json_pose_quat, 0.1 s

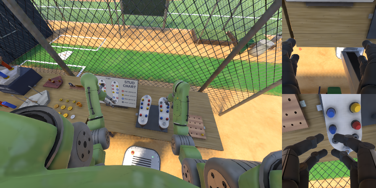R 516 -165 233, 14 -2 -99, 16 99 0, 18, tips 19 -17 145, 18 17 143, -18 12 145, -18 -11 145. L 397 352 285, 0 0 -100, 0 -100 0, 126, tips 18 74 147, 18 -74 147, -18 -74 147, -18 74 147. Base. Camera 104 14 917, 56 10 -83, 18 -98 0
{"right": {"position": [0.516, -0.165, 0.233], "rotation": [0.071, 0.079, 0.994, -0.006], "gripper": 0.018, "thumb": [0.019, -0.017, 0.145], "index": [0.018, 0.017, 0.143], "middle": [-0.018, 0.012, 0.145], "ring": [-0.018, -0.011, 0.145]}, "left": {"position": [0.397, 0.352, 0.285], "rotation": [0.000, -1.000, 0.000, 0.001], "gripper": 0.126, "thumb": [0.018, 0.074, 0.147], "index": [0.018, -0.074, 0.147], "middle": [-0.018, -0.074, 0.147], "ring": [-0.018, 0.074, 0.147]}, "base": [0.000, 0.000, 0.000]}

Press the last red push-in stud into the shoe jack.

{"right": {"position": [0.492, -0.200, 0.245], "rotation": [0.070, 0.079, 0.994, -0.007], "gripper": 0.023, "thumb": [0.019, -0.019, 0.146], "index": [0.018, 0.019, 0.146], "middle": [-0.018, 0.019, 0.146], "ring": [-0.018, -0.020, 0.146]}, "left": {"position": [0.397, 0.351, 0.286], "rotation": [0.001, -1.000, 0.000, 0.000]}}
